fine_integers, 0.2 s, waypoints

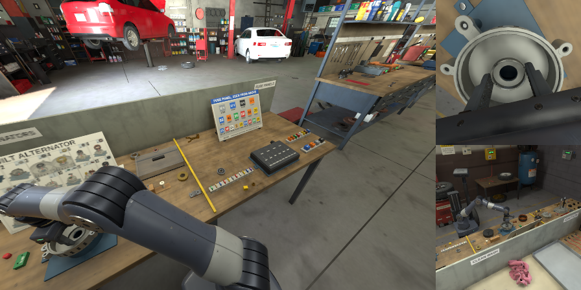R 453 454 72, 0 0 -100, 93 -36 0, 53. Base. Camera 16 112 650, 67 -39 -63, -50 -87 0
45297,45449,7196,25851,17831,69,5263,0,0,0

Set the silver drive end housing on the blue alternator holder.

45297,45449,6796,25772,17961,23,4265,51,-6,-6
